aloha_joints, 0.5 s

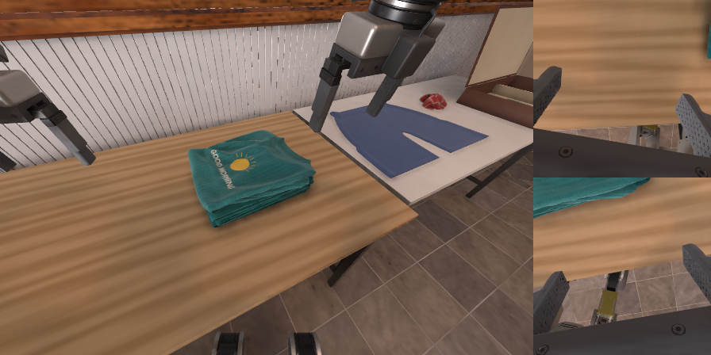R joints 116 41 -83 108 -71 98 -135, 398 -129 1122, 16 8 -98, 43 -90 -1, 110. L joints 107 77 -79 114 -75 113 -132, 347 354 1072, 1 1 -100, 14 -99 0, 110. Torso joints 381. Base. Head 0 45. Camera 121 0 1257, 71 0 -71, 0 -100 0
[1.866, 1.345, -1.387, 1.987, -1.316, 1.966, -2.305, 1.00, 2.020, 0.711, -1.447, 1.883, -1.232, 1.718, -2.356, 1.00, 0.381, 0.000, 0.000, 0.000, 0.001, 0.785]

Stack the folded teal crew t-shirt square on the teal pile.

[1.888, 1.405, -1.351, 2.032, -1.264, 2.012, -2.346, 1.00, 2.009, 0.809, -1.430, 1.842, -1.264, 1.751, -2.492, 1.00, 0.381, 0.000, 0.000, 0.000, 0.001, 0.786]
